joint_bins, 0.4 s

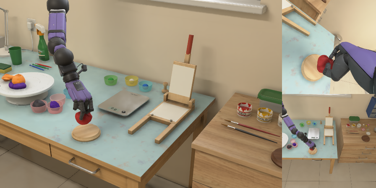R joints 50 -5 75 -22 -37 -18, 318 -232 102, -4 -5 -100, 97 -25 -3, 1, tips 17 32 104, 18 64 105, 7 32 73, -13 70 120, -15 35 91. Torso joints 534. Base. Camera 1138 -1121 773, -47 76 -44, 85 53 1

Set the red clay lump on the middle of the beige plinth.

121 130 114 142 142 118 0 128 128 128 128 128 128 128 128 128 128 128 128 128 128 128 128 128 128 128
